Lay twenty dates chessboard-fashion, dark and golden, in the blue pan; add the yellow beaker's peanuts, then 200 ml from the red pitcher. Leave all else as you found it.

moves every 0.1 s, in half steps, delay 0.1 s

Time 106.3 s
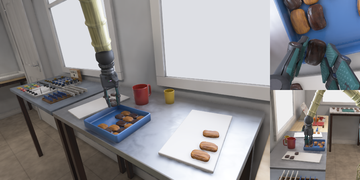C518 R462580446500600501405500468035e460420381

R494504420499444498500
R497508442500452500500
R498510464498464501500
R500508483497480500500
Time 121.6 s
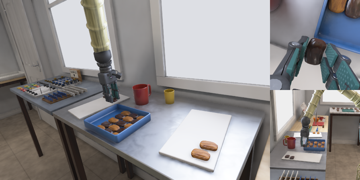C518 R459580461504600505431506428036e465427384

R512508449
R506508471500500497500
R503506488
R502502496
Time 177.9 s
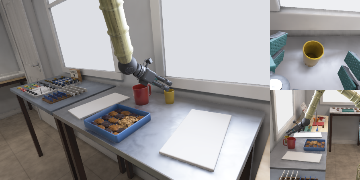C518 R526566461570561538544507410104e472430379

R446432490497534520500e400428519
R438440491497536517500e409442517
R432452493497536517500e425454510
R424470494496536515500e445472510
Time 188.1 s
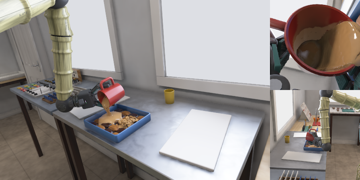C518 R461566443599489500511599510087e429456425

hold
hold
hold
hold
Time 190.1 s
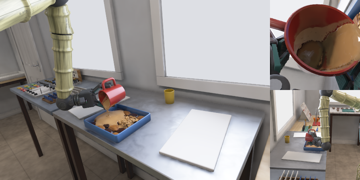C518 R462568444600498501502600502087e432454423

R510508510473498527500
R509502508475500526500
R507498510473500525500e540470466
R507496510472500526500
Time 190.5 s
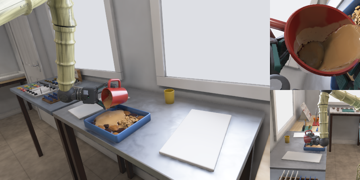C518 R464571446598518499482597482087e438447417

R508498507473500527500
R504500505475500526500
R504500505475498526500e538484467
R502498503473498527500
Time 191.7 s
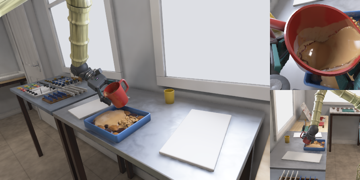C518 R466571447571564472436541435087e460439398

R491508492473500525500
R490508490473500525500e533530491
R491508492476500525500
R495504494485500516500
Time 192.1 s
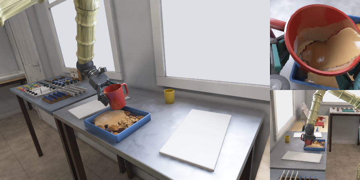C518 R464573446558570457431514429087e467444396

hold
hold
hold
hold
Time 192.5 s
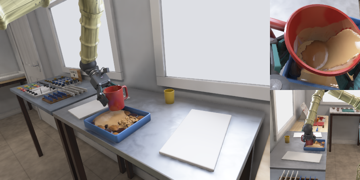C518 R463574445552571453430504429087e470447395

hold
hold
hold
hold
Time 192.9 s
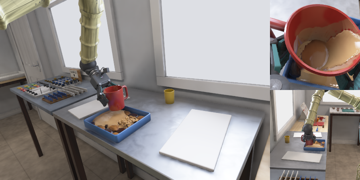C518 R463574445552571453430504429087e470447395

hold
hold
hold
hold
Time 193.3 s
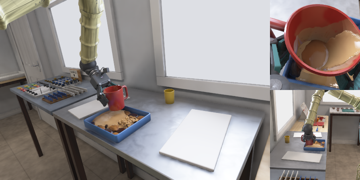C518 R463574445552571453430504429087e470447395

hold
hold
hold
hold
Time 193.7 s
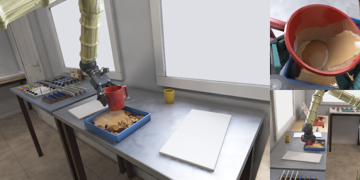C518 R463574445552571453430504429087e470447395

hold
hold
hold
hold
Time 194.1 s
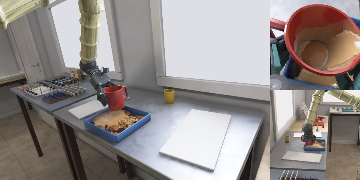C518 R463574445552571453430504429087e470447395

hold
hold
hold
hold
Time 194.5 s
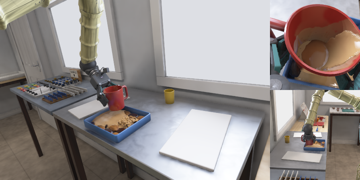C518 R463574445552571453430504429087e470447395

hold
hold
hold
hold
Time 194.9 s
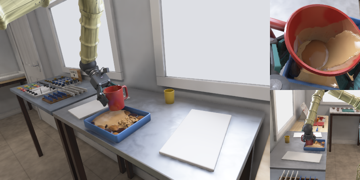C518 R463574445552571453430504429087e470447395

hold
hold
hold
hold
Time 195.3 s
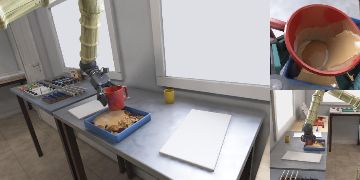C518 R463574445552571453430504429087e470447395

hold
hold
hold
hold
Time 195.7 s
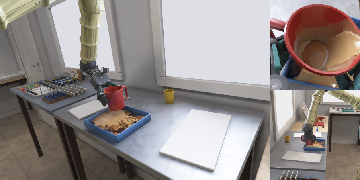C518 R463574445552571453430504429087e470447395

hold
hold
hold
hold
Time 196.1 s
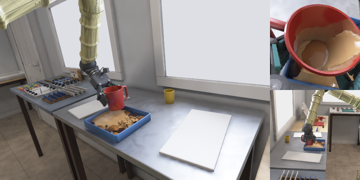C518 R463574445552571453430504429087e470447395

R516494518497500500500
R533490538496500501500
R550490558497502502500e507524510
R564496570e508534514
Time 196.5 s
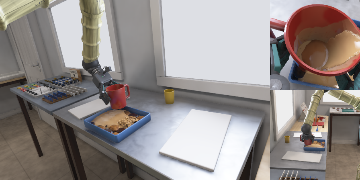C518 R467573449552570451430502429087e469448397

R569500573500502500500e501540522
R570502575e496542525
R568506576e494548529
R566510573500500500500e491552532
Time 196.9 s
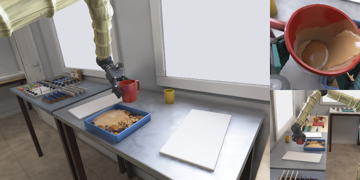C518 R481573464549571449428500430087e470457401

R555520561e491554532
R542528546e491552529
R523536528e493542520
R509538513e496536515
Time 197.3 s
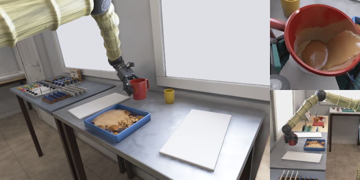C518 R494578478548571449428499431087e469469407

R502532503500500497500
R500524500
R498514501
R498506501
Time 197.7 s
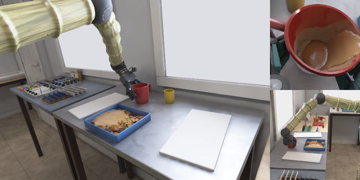C518 R495585479549570449428500431087e468475410

hold
R499500498500500500516
hold
hold
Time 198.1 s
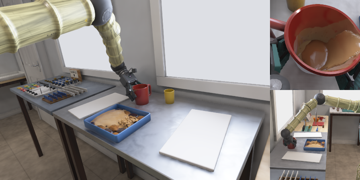C518 R495586479549571449428500431089e468476410

hold
hold
hold
hold
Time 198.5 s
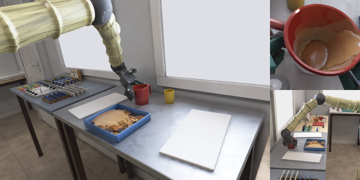C518 R495586479549570449428500431103e468476410

hold
hold
R490486510
R478468521
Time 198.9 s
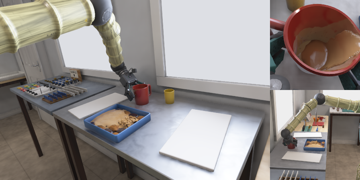C518 R495586479549570449428500431103e468476410

R469448532
R465434533e479474508
R468416514e488452494
R476402491e498430477
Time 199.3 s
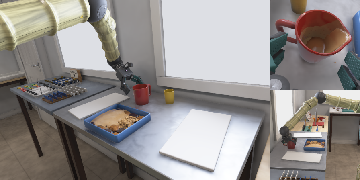C518 R489576485549570449428500431103e463472412

R474404467
R468420454
R472444456
R479466468
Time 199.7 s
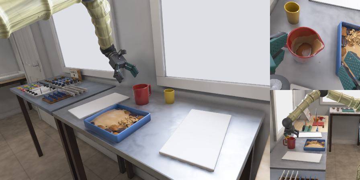C518 R483556480550571450428501430103e463455405

R490486483e507486485
hold
hold
hold
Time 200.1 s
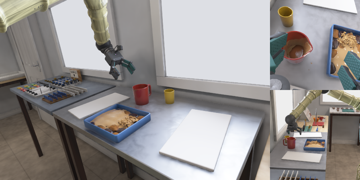C518 R480552475549571449428501431103e464449402

R497500500
hold
hold
hold
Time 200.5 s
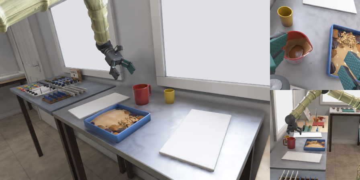C518 R480552475549570449428500431103e464450402

hold
hold
hold
hold
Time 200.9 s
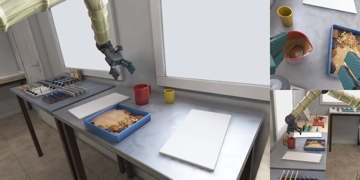C518 R480552475549570449428500431103e464450402

hold
hold
hold
hold
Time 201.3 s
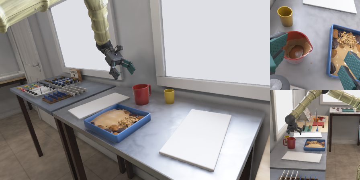C518 R480552475549570449428500431103e464450402

hold
hold
hold
hold
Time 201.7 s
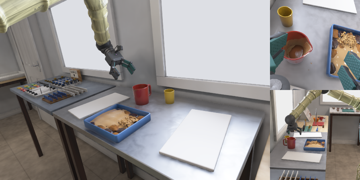C518 R480552475549570449428500431103e464450402

hold
hold
hold
hold
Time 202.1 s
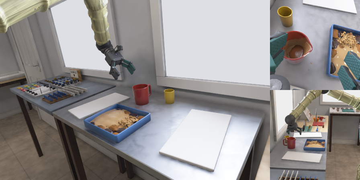C518 R480552475549570449428500431103e464450402

hold
hold
hold
hold
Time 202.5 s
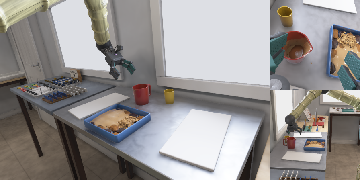C518 R480552475549570449428500431103e464450402

hold
hold
hold
hold
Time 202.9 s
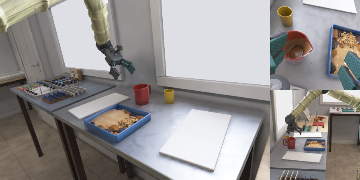C518 R480552475549570449428500431103e464450402

hold
hold
hold
hold
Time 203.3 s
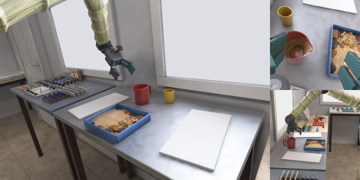C518 R480552475549570449428500431103e464450402

hold
hold
hold
hold
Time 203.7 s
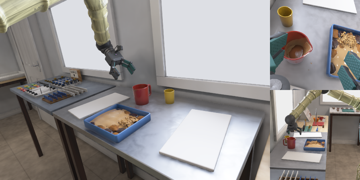C518 R480552475549570449428500431103e464450402

hold
hold
hold
hold
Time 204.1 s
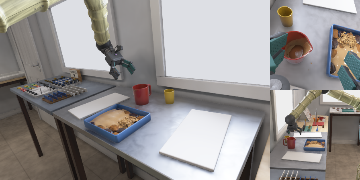C518 R480552475549570449428500431103e464450402

hold
hold
hold
hold
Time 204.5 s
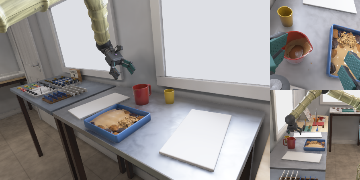C518 R480552475549570449428500431103e464450402

hold
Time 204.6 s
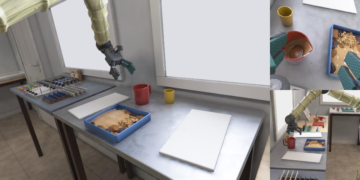C518 R480552475549570449428500431103e464450402

hold
hold
hold
hold
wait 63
done
